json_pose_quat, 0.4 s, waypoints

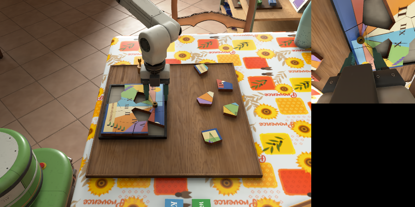R 679 48 35, 0 0 -100, -100 3 0, 55. Base. Camera 730 -780 759, -5 74 -68, 100 3 -4
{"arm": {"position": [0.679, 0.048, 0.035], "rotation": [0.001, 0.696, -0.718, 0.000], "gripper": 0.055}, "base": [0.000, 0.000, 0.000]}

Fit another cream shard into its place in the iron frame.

{"arm": {"rotation": [0.000, 0.696, -0.718, 0.000], "gripper": 0.067}}
